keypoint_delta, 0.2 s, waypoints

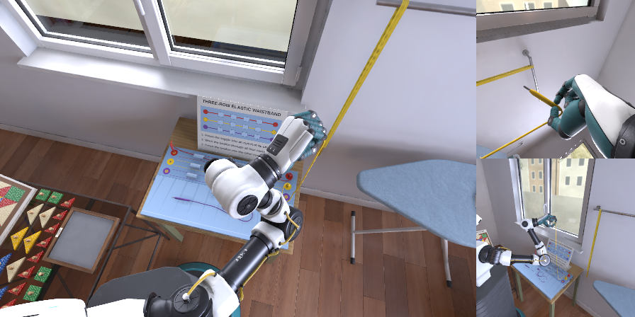R 172 437 298, 89 37 28, 10 -75 65, 0, tips 18 35 106, 19 55 107, 7 45 63, -10 43 56, -22 42 51. Base. Camera 1118, -1 88 48, 100 1 0

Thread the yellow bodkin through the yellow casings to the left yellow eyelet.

R494524506504501484506500483t500504499i501494495m500500500r500500500l500500500 B500500500
